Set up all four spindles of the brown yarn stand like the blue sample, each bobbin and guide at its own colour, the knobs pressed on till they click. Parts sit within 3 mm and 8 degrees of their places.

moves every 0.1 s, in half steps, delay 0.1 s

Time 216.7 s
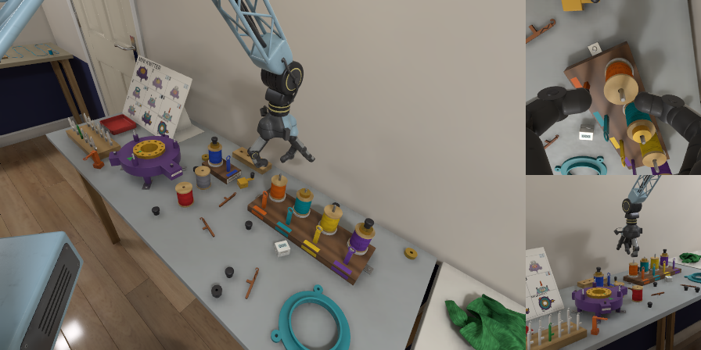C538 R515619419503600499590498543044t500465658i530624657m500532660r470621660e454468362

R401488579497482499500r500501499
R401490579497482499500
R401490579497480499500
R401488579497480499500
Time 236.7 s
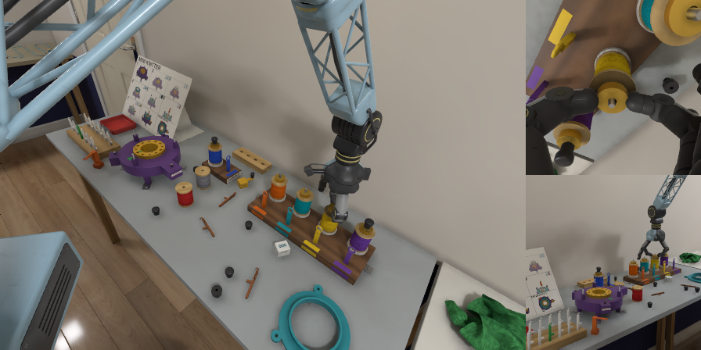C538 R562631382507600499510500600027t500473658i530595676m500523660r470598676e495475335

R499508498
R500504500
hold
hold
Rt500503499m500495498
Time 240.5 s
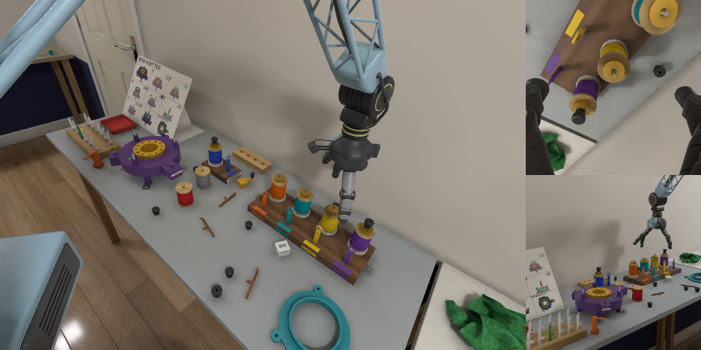C538 R560613380506600500508500600142t500416677i530624657m500581678r470621660e488464329

R441514466501486502500t500509499m500490500
R433520462501484502500t500507500m500489500
R431524458501482502500t500506500m500489500
R429526459502482503500t500506500m500488500
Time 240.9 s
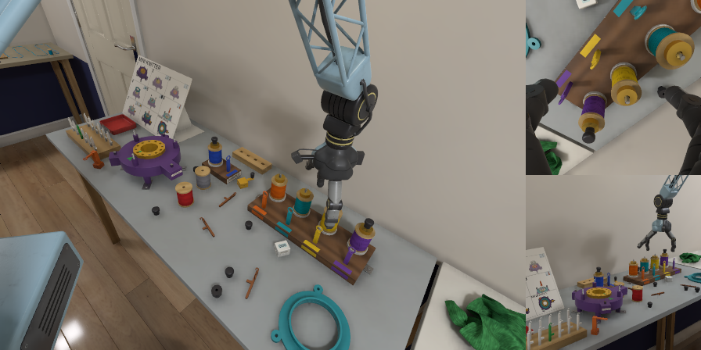C538 R549616374505600501499499600122t500425676i530624657m500570678r470621660e485459325

R428524460502482503500t500507500m500489500
R428524458502484503500t500508500m500488500
R428524458502484503500t500508500m500489500
R429524459499482503500t500509500m500488500
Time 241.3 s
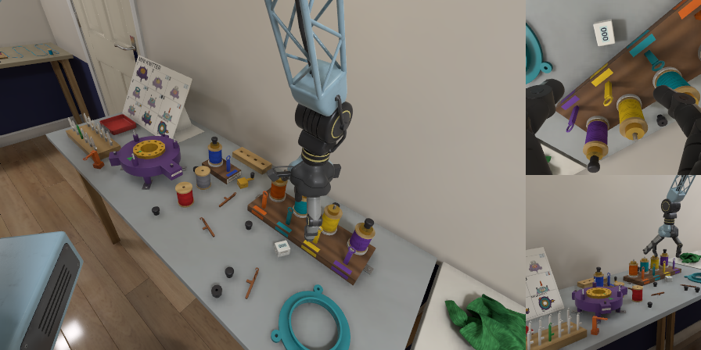C538 R533621365503600504485497599098t500433676i530624657m500554678r470621660e483454319

R429524459499482503500t500509500m500488500
R429524459502484503500t500509500m500488500
R431526458502484503500t500509500m500488500
R431526458500482504500t500510500m500488500
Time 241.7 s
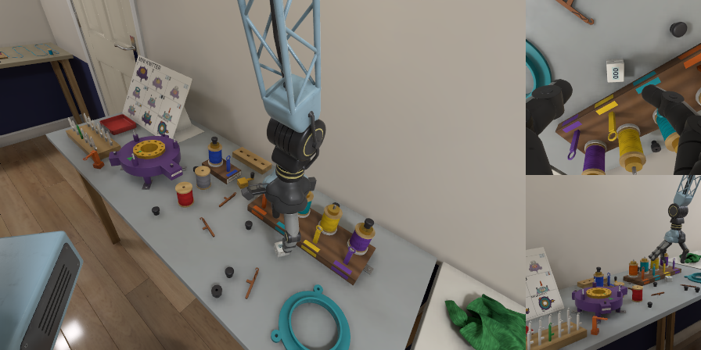C538 R520626357502600505474496597078t500441676i530624657m500542678r470621660e482452317

R428526460500482504500t500509500m500488500
R429524459499484503500t500510500m500489500
R431524458499484503500t500510500m500495500
R432524463500484504500t500512500m500496500
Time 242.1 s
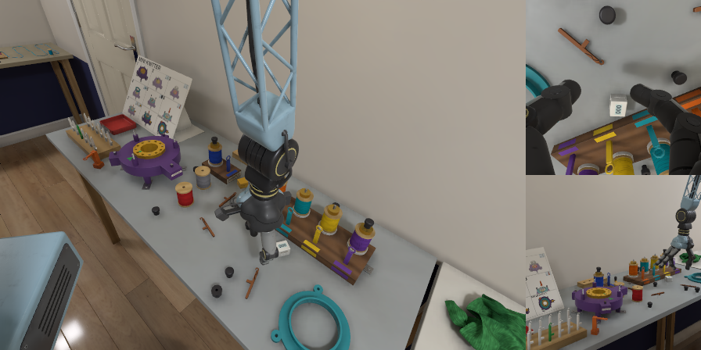C538 R506631349499600505463495593054t500452676i530624657m500529678r470621660e482452315

R437522464502484503500t500512500
R446520468501486502500t500512500
R458522479499490503500t500512500
R473524487499494503500t500509498i500498502m500486496r500502498
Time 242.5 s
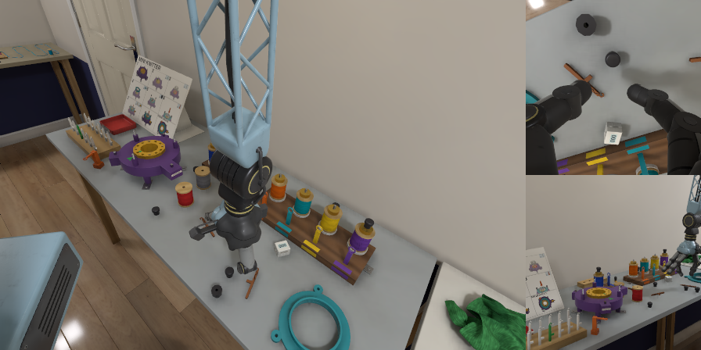C538 R493635342497600506453494588039t500464676i530624657m500526678r470621660e483452316

R486520490t500502500i500501500m500499500r500504496
R494512494500498500500t500502499m500502500r500504496
R497506499t500502500
Rt500502500
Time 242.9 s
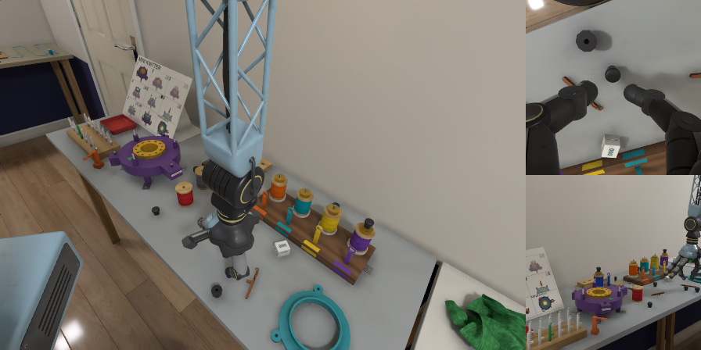C538 R490639341496600505451493587031t500470676i530625657m500524678r470620661e485455318

hold
hold
R499504503
R499512503
R499522506
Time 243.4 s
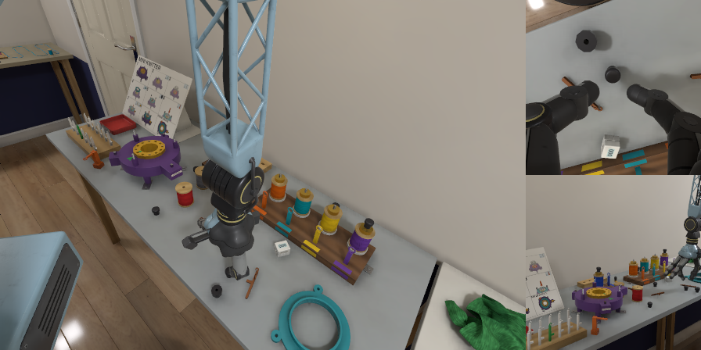C538 R490639341496600505451493587031t500472676i530625657m500526678r470620661e485456319

R499530506
R499536503
R500536500
R500530500
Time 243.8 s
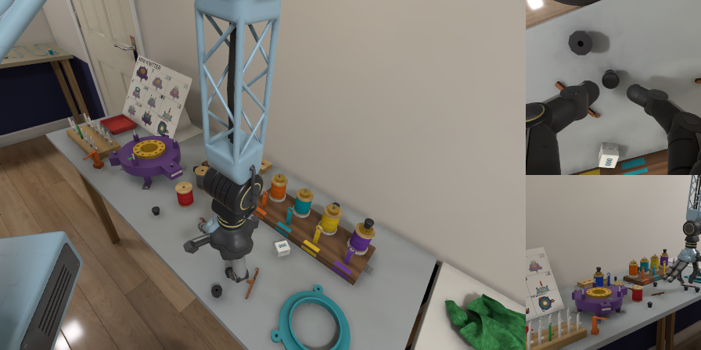C538 R490646341496600505451493587031t500472676i530625657m500526678r470620661e489462325

R500524500
R500516500
R500510500
R500504500
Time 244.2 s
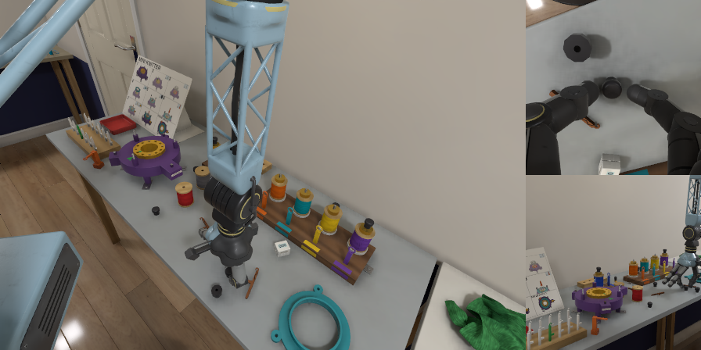C538 R490650341496600505451493587031t500472676i530625657m500526678r470620661e491465327

hold
hold
R500502500t500501500m500499500
R499502498499500498500t500505500m500496500
hold
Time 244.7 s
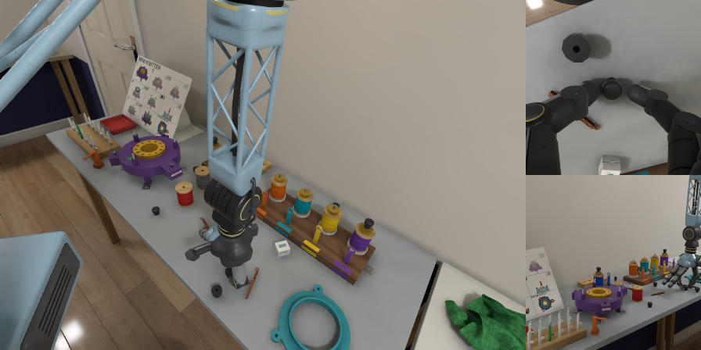C538 R490651342496600505451493587031t500472676i530625657m500526678r470620661e491466328

R500500500m500496500
Rt500504500m500496500
Rt500504500m500496500
Rt500504500m500496500
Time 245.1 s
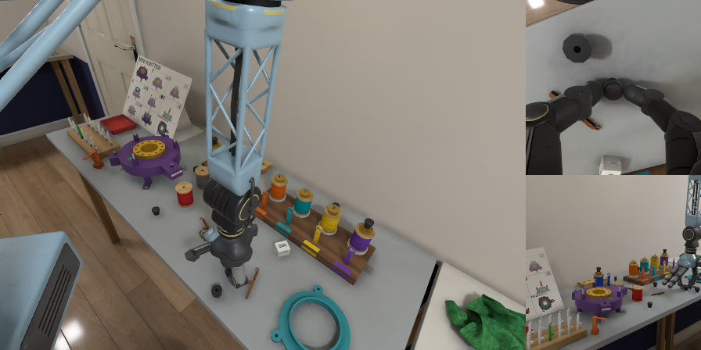C538 R491651341497600505451494587021t500477676i530625657m500521678r470620661e490466329

Rt500501499i500499501m500498499
Rt500503498i500497503m500493497r500502498
Rt500506497i500493506m500489495r500498502
Rt500507498i500492507m500488496r500494505
Rt500507498i500492507m500489497r500493505
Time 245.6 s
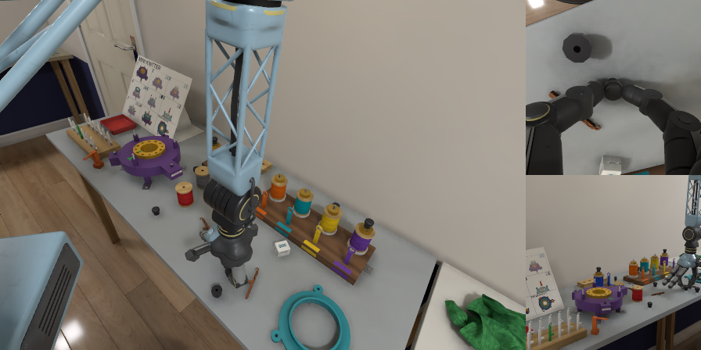C538 R490651341497600505451494587018t500478675i530621660m500519677r470618663e490466329

R500498500i500492506m500490497r500493505
R500488500i500492506r500494504
R500474500i500493505r500493504
R510452505i500494504r500493504
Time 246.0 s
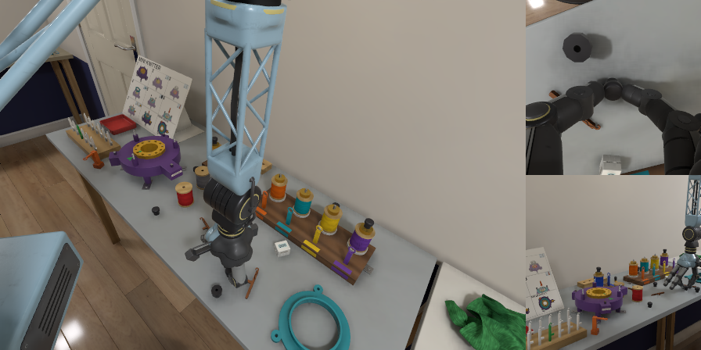C538 R491650341497600505451494587017t500478675i530612668m500519677r470610669e489464327

R525436513500504500500i500497502r500493504
R552432526500508500500i500498501r500493504
R576438542500510500500i500498501r500494503
R591448551501512502500
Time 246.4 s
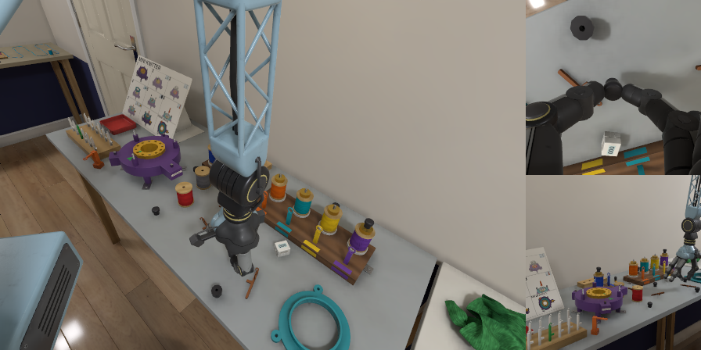C538 R498637345497600505454494589017t500478675i530607671m500519677r470602673e485455317

R598456554501514502500i500497502r500497501
R598460554502514499500i500496502r500497501
R599460556502514499500r500496501
R596460555500514500500
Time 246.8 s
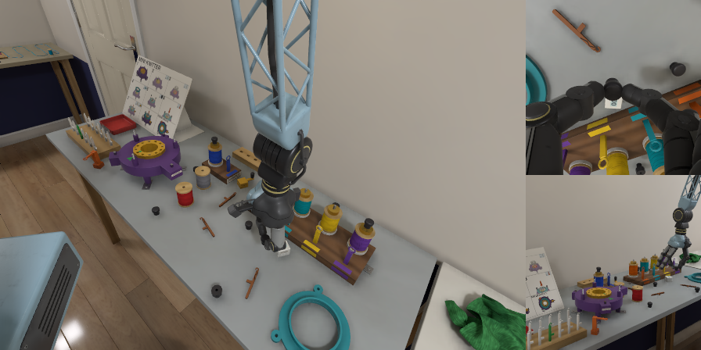C538 R515629355497600506462494592017t500478675i530604672m500519677r470597675e487454313

R598460554500514500500i500498501
R599460556502514499500i500497501
R599460556501514497500
R597462552501514497500
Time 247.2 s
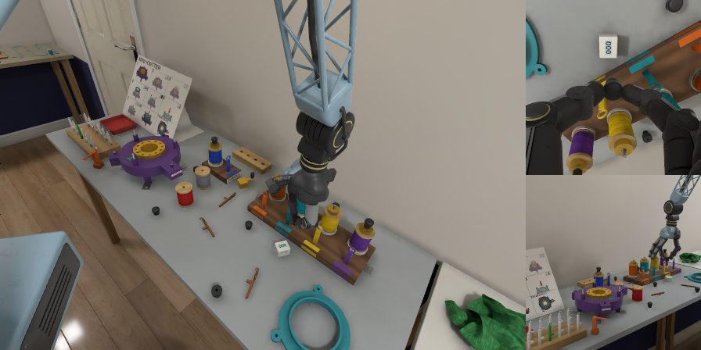C538 R535621366497600506471494595017t500478675i530600674m500519677r470594676e490457313

R592464553502512499500i500496501
R584468546502512499500
R572478540501510497500
R553500531501508497500
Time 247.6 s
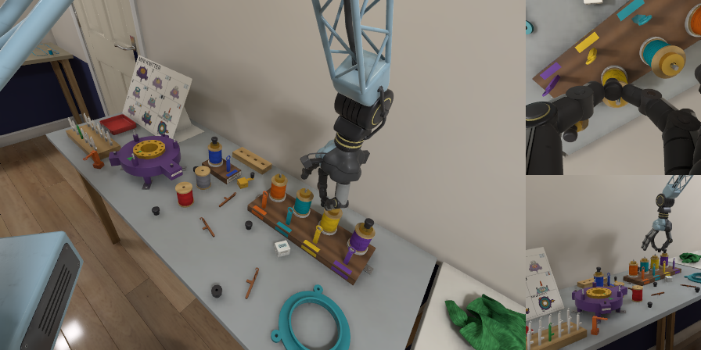C538 R556613377498600506481494598017t500478675i530595676m500519677r470594676e495464317

R534520521
R517526508
R504520502
R498508501
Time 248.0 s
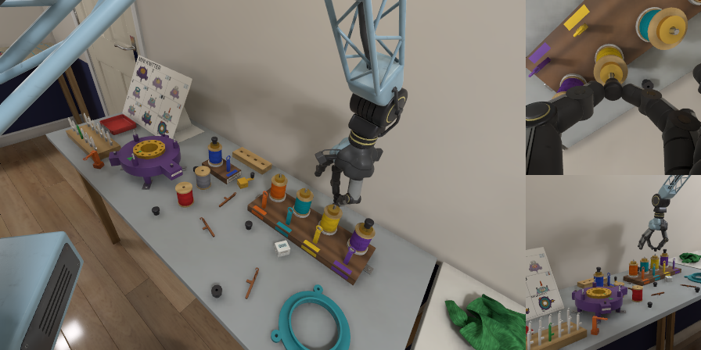C538 R562617381499600506483494598017t500478675i530595676m500519677r470594676e499468320

hold
hold
R500502500
R502506499498500501500
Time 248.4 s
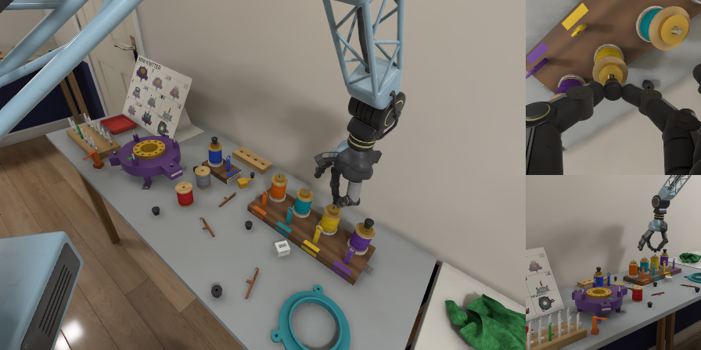C538 R562617381500600507483494598017t500478675i530595676m500519677r470594676e499469320

R503510498
R502510499
R500508500
R500508500
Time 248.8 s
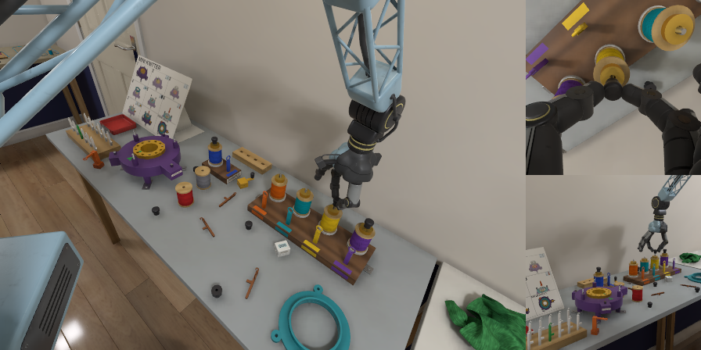C538 R563619381499600506483494598017t500478675i530595676m500519677r470594676e500470320

R500510500
R500510500
R500506500
R500504500
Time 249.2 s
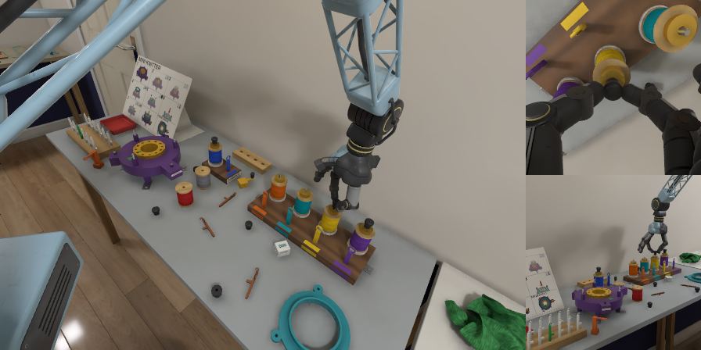C538 R563621381499600506483494598017t500478675i530595676m500519677r470594676e501471321

hold
hold
hold
R500504500t500516494i500505498m500477490r500505498
R498510501t500527487i500506498m500461478r500507497
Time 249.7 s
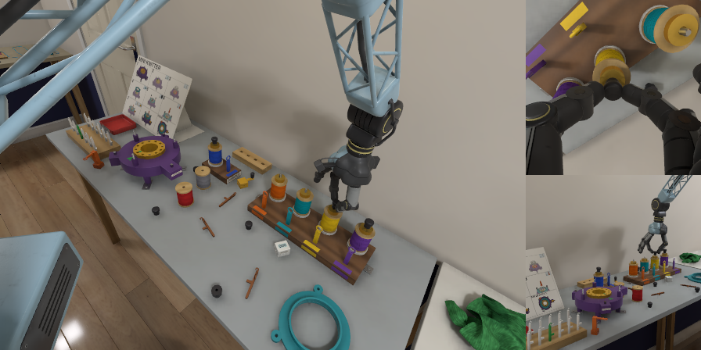C538 R563622381499600506483494598017t500479675i530595675m500518677r470595676e501471321

R497518499499500498500t500534481i500503499m500451468r500504499
R497524499i500499501r500499501
R497526499499500498500t500533483i500496502r500496502
R497528499
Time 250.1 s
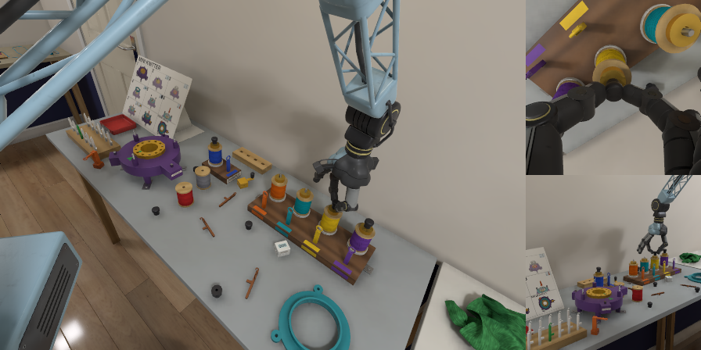C538 R562623381501600506483495598015t500481674i530598675m500519676r470598675e501472322

Ri500497501r500497501
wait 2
R498516501
R498508501
R498500501
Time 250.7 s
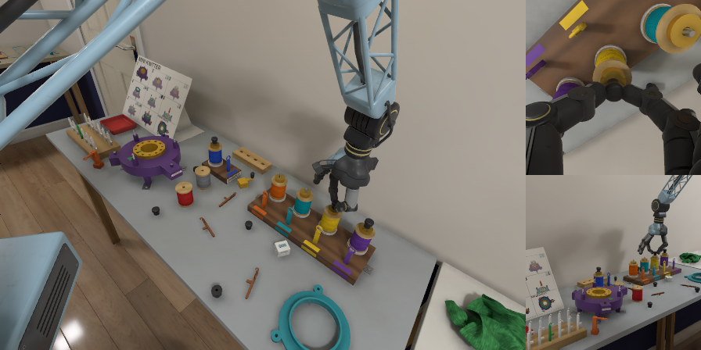C538 R562623381501600506483495598015t500481674i530595676m500518677r470595676e500472322

R498496501
R498496501
hold
R500496500
hold
Rt500526488m500461479
